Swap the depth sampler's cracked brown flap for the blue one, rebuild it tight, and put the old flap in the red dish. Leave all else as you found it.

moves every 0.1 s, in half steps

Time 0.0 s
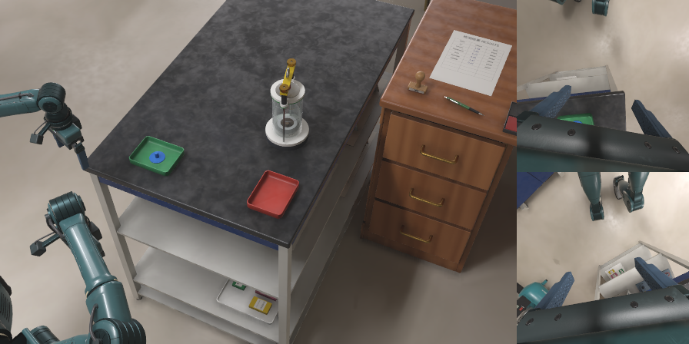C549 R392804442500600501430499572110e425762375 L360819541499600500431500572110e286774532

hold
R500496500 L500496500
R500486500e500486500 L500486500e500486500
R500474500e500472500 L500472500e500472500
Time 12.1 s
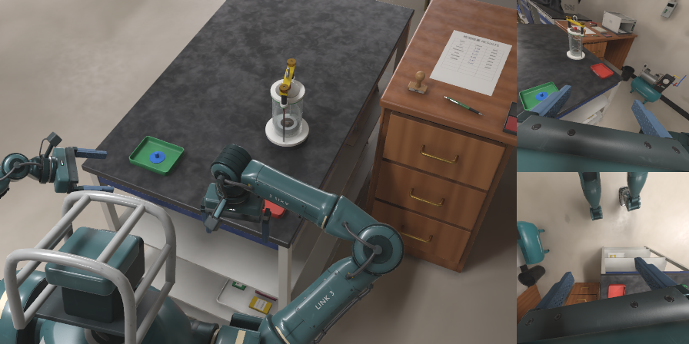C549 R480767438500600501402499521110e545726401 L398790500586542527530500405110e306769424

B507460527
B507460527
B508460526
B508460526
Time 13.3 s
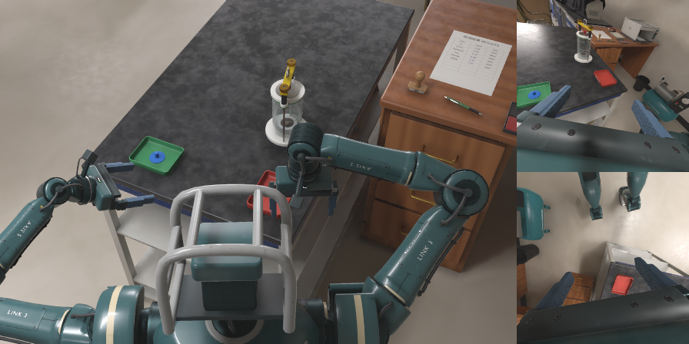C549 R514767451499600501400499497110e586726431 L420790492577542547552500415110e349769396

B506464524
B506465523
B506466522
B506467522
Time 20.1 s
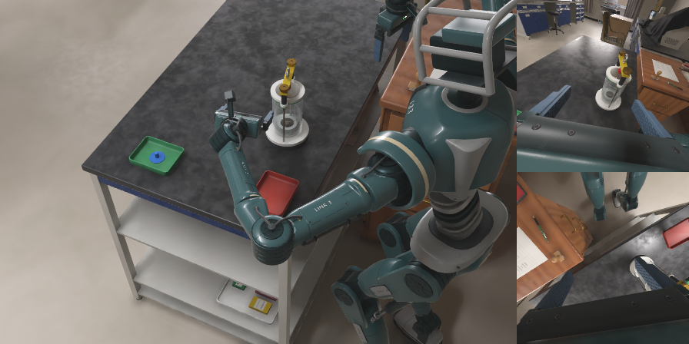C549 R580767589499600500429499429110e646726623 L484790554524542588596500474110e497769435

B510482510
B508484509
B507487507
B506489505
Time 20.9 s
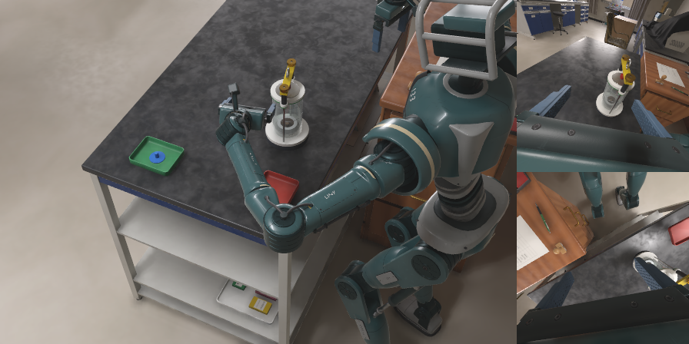C549 R580767598499600500432499427110e645726635 L485790559521542588597500477110e503769442

hold
hold
B501501500
B505505498
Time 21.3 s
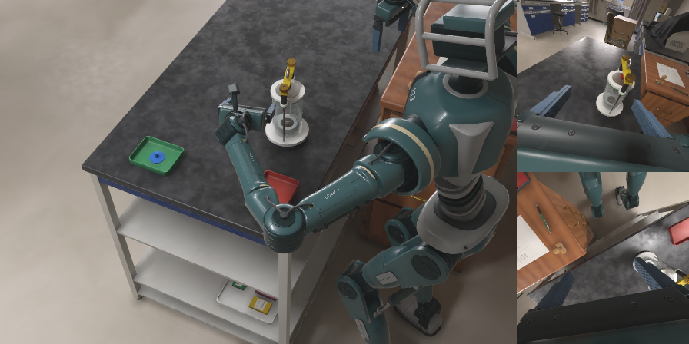C549 R580767598499600500432499427110e645726635 L485790559521542588597500477110e503769442

B511512495
B514516494
B512513495
hold
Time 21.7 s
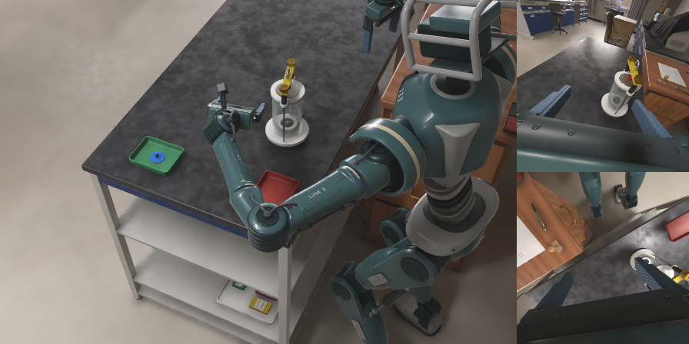C549 R573767598499600500431500428110e639726634 L478790561522542588597500476110e494769443

hold
hold
hold
hold
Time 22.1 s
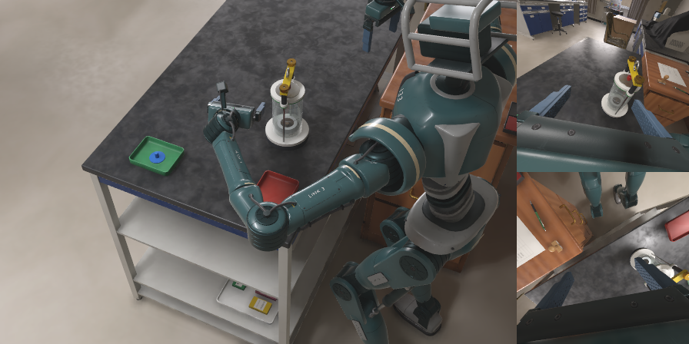C549 R574767598499600500431499428110e639726634 L478790561522542588597500476110e494769443

hold
hold
hold
R498500501500502500460 L503500500
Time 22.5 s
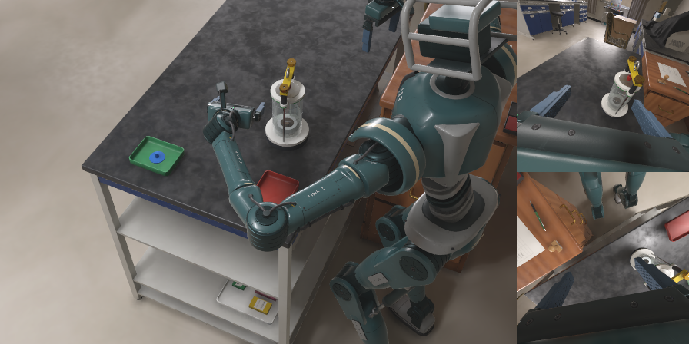C549 R574767598499600500431499428110e639726634 L478790561522542588597500476110e494769443

R501504507499514498460 L516504500504504499500
R503510516496532498460 L534510501510508497500
R502520532493560495460 L559518504519512495500
R502526544491584495460e525512506 L580530507525518493500
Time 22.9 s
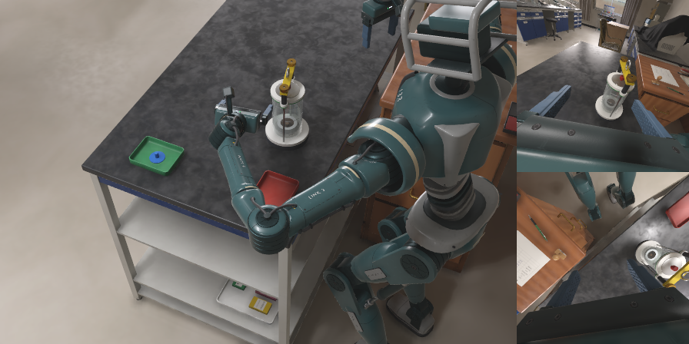C549 R574770602501600497414499448080e641728635 L486792561528534590595500470110e495770441

R502530550488596497460e535514505 L569550516528516490500
R500532551486602498465e538518506 L550566524527512489500
R495530548486604498500e535518505 L531578529525508490500
R487526541487602503500e532516505 L518580529524506491500
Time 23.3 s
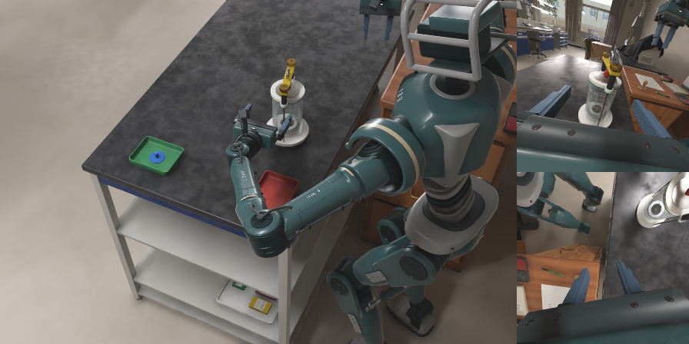C549 R573776613496599486403500523044e648731636 L498806566539513591592499461110e494779445

R474522528489602506500e524508501 L512568524519506492500
R463516517491604507500e510498497 L511552520515504493500
R447508501492604512500e497486493 L506530513510502497500
R434504488494602512500e479468486 L502514506
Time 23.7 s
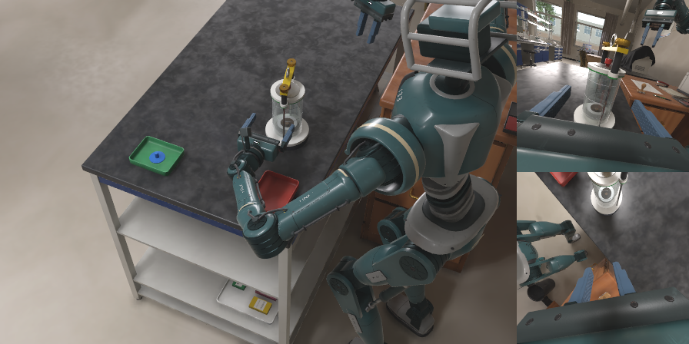C549 R565780617479597487448500585036e651731636 L501817571542500591591500458110e493790452

R426500478497602512500e456448477
R421496471499604511500e434432463 L500502500
R424496466501604507500e412422445
R429498462500604500500e394424428
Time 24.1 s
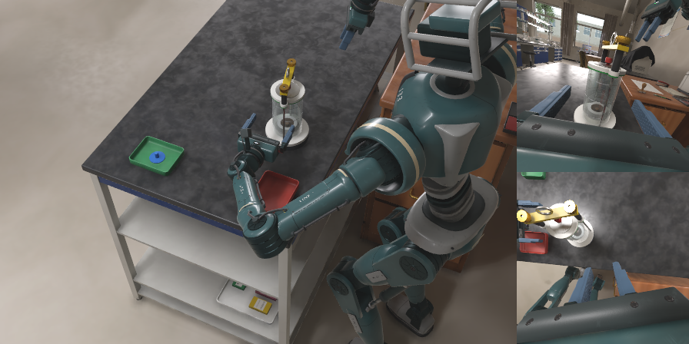C549 R548780611469595507524500597036e637717627 L501818571542500591591500458110e493791453

R432500460498604494500e383436417
R437502456494604492500e380456411
R440506451491604492500
R440504448487602493500
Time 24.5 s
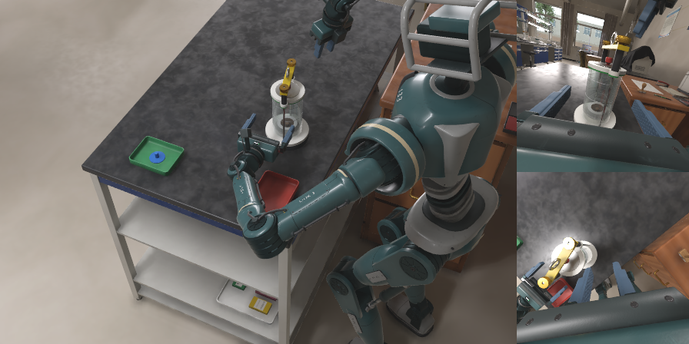C549 R534780601487597521586500551036e611707609 L501818571542500591591500458110e493791452

R439506446483602495500
R438506445483602498500
R434506443484602503500e422538460
R434504443487602506500e433550480
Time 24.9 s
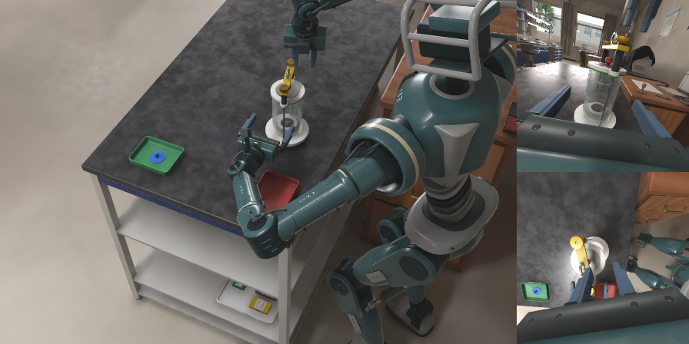C549 R520782589503599511597500475036e591713596 L501818571542500591591500458110e493791452

R439506449488594507500
R446504458489580509500e461530477
R462502469493556508500e475524492
R478502482497534505500
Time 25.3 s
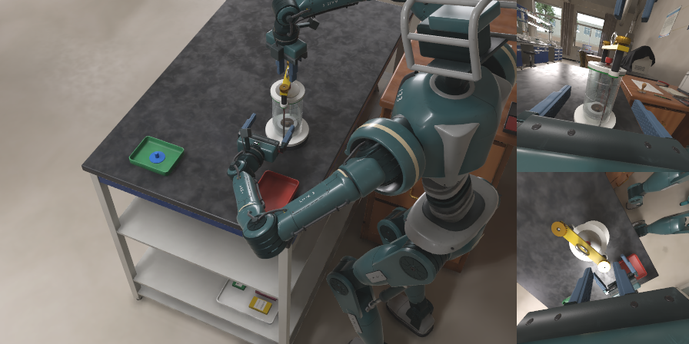C549 R509782579501600501566500425036e581720592 L501818571542500591591500458110e493791452

R489500493497516502500
R497500500498504501500
hold
hold
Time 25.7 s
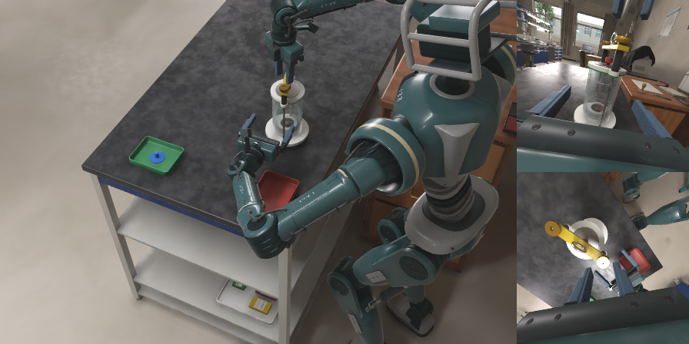C549 R507782578500600500560500420036e581721592 L501818571542500591591500458110e493791452

hold
R500506500 L503500507
R500512500 L511500520
R500522500 L520500538
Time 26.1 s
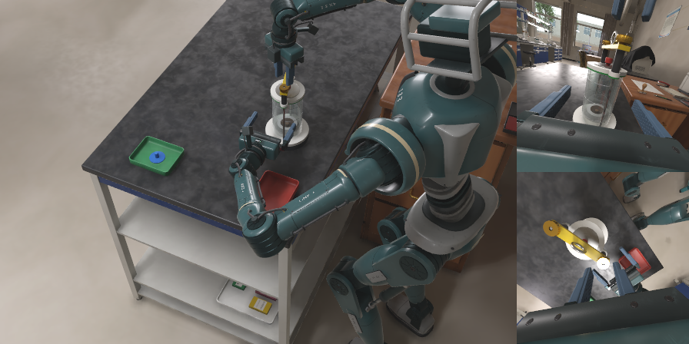C549 R507784578500600500560500420036e581721592 L502818574542500591591500458110e493792454

R500530500 L526500551
R500532500 L530500560500500497500
R499528498 L530500563
R500524497 L528500557
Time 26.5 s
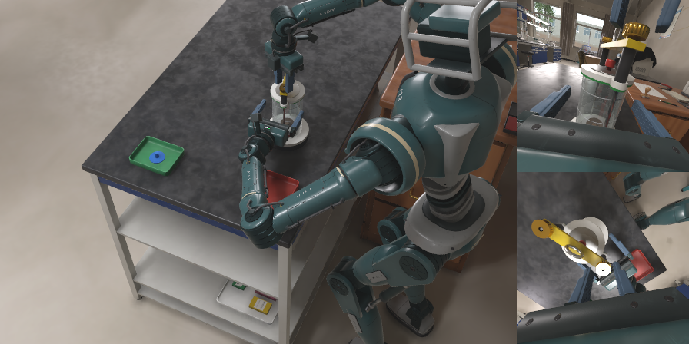C549 R507791578500600500560500420036e580723593 L509818587542499591591499458110e492797464

R500518500 L522500547
R500510500 L517498535
R500504500 L513498526
R500502500 L508500517
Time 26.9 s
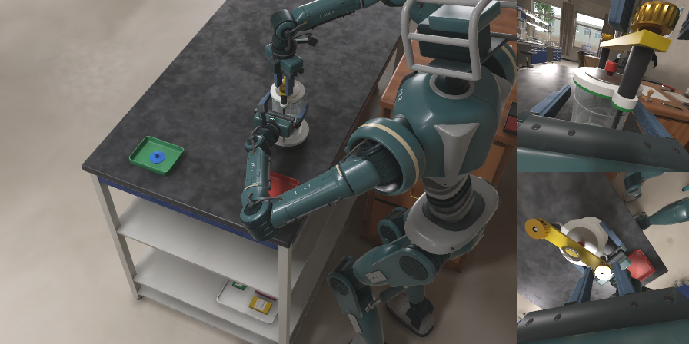C549 R507793578500600500560500420036e579724593 L512818594542499591591499458110e491800471

L503502510
hold
L501500502
L501500502500500500470
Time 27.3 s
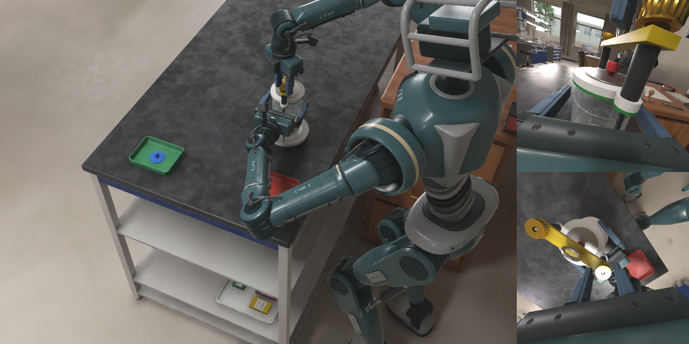C549 R507793578500600500560500420036e579724593 L513818595542500591591499458110e491801472

hold
hold
hold
hold
hold
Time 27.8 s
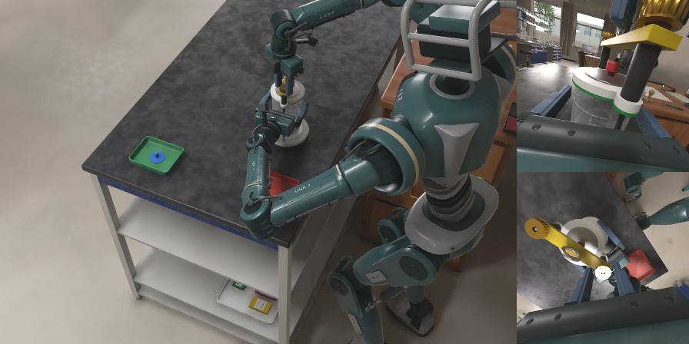C549 R507793578500600500560500420036e579724593 L513818596542500591591499458104e491801473

hold
hold
L499500498
Le497494500
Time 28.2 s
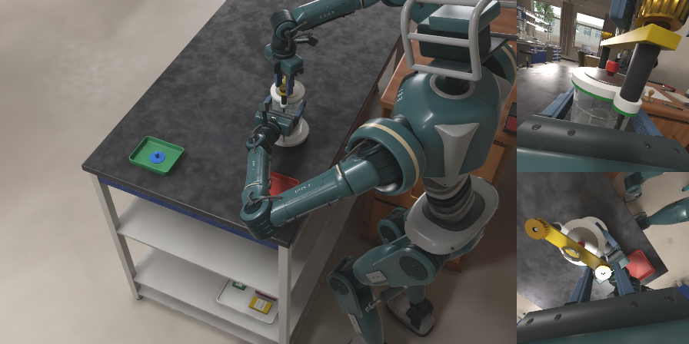C549 R507793578500600500560500420036e579724593 L513818596542500591591499458089e491801473

R500500500500500500480
hold
hold
hold
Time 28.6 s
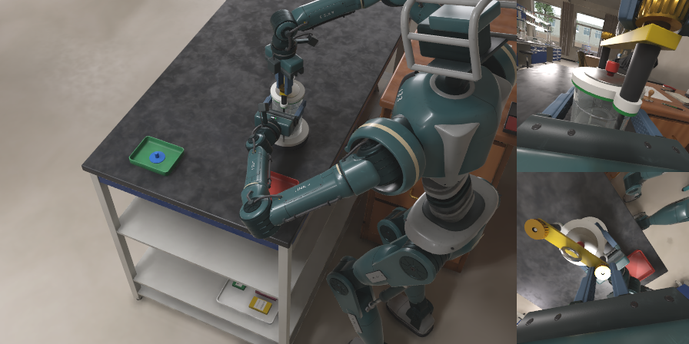C549 R507793578500600500560500420025e579724594 L513818596542499591591499458089e491800473

hold
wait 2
R500500500500450500500
R500500500500400500500
R500500500500384500490
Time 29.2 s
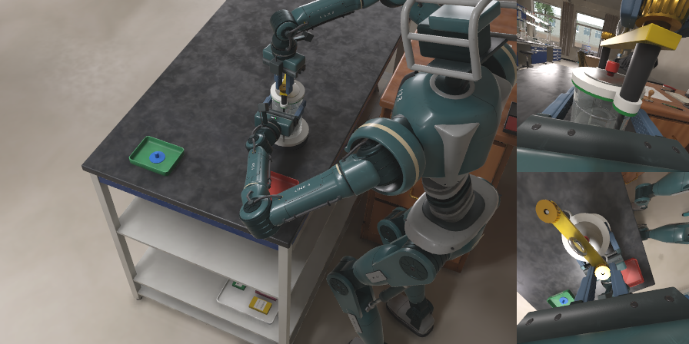C549 R507793578500600500585500448024e579726596 L513818596542499591591499458089e491800473

R500500500499384498500
R500500500497384500500
R500500500497382500500
R500500500499382498500
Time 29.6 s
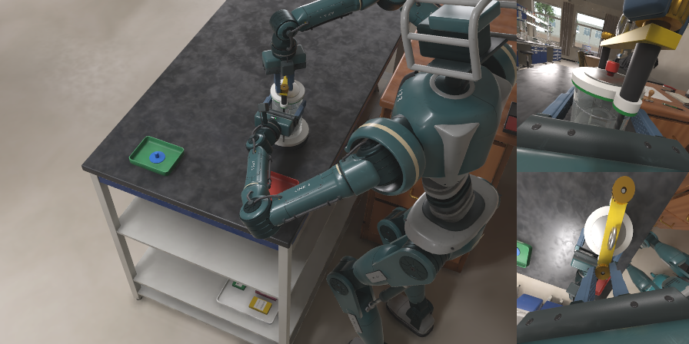C549 R507793578500600500594500534024e579730600 L513818596542499591591499458089e491800473

R500500500500384500500e498514510
R500500500499384498500
R500500500499382498500
R500500500498382501500
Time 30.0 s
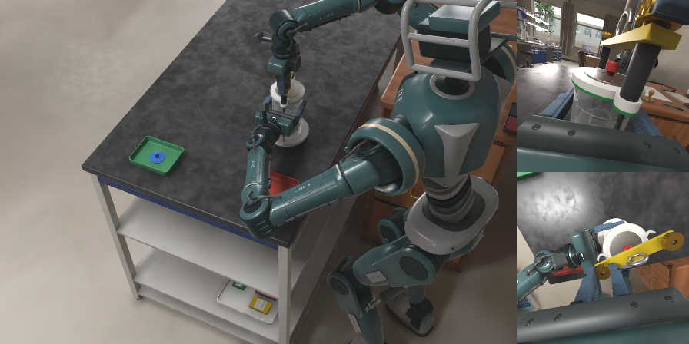C549 R507793578500600500532500595024e578734603 L513818596542499591591499458089e491800473

R500500500498384501500
R500500500499384498500
R500500500499382498500
R500500500499382498500
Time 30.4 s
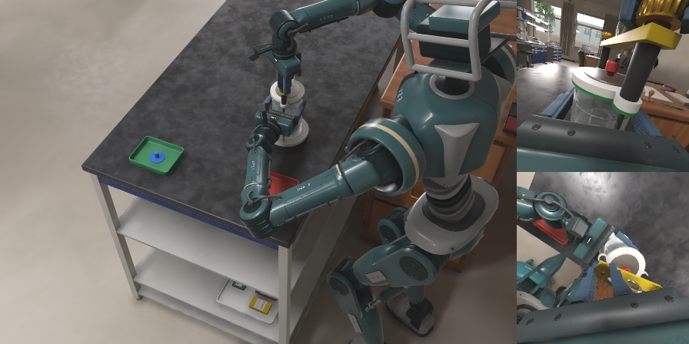C549 R507793578500600501446499584024e577738605 L513818596542499591591499458089e491800473

R500500500499384498500e501512507
R500500500499384498500
R500500500498382497500
R500500500498382497500
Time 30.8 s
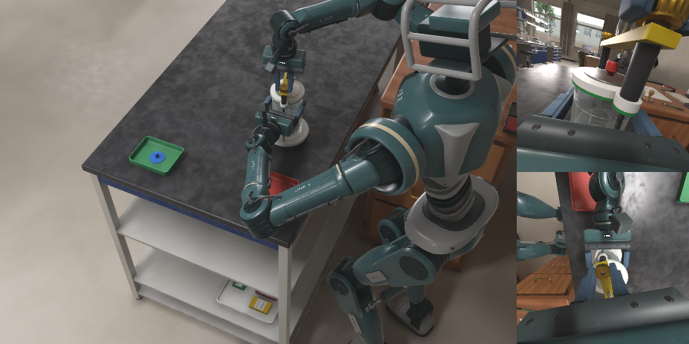C549 R507793578500600501401500511024e577742607 L513818595542499591591499458089e491800473

R500500500499382498500
R500500500499384498500
R500500500499384498500
R500500500499382498500
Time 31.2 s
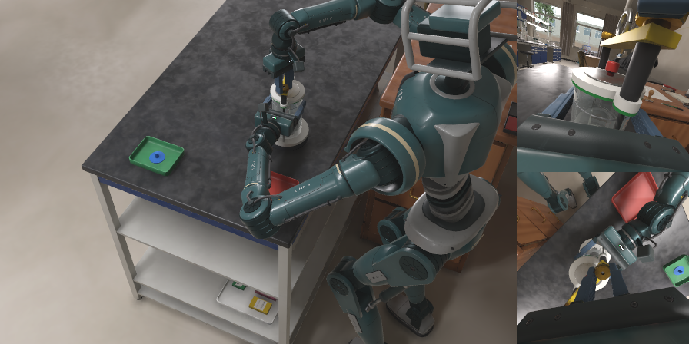C549 R507793578500600500429500429024e576745608 L513818595542499591591499458089e491800473

R500500500499390498500e500504500
R500500500500432500500
R500500500500486500510
R500500500500546500500
